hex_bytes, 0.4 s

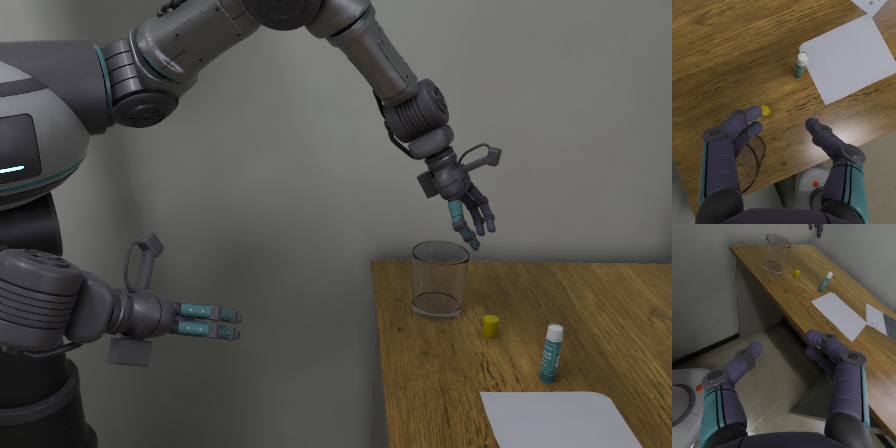R -110 320 515, 66 48 57, 74 -36 -56, 36, tips 0 -24 96, 8 23 97, -8 23 97. L 183 318 731, 49 85 -20, -46 5 -89, 36, tips 0 24 96, 8 -23 97, -8 -23 97. Camera 1257, 0 39 92, 100 -1 0

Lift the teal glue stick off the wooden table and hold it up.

7A08999315D29BAA3091380080080080080080080080080096E8EAA1E8669436CB911800800800800800800800800800
